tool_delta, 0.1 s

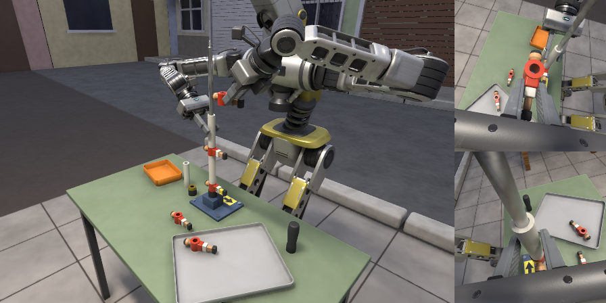R -50 300 845, 58 58 -58, -71 0 -70, 30. L 12 163 683, -50 71 50, 70 0 71, 19. Base. Camera 1224, 0 41 91, 100 -1 0

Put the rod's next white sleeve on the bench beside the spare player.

R501500500500500500484 L458495529500500500494
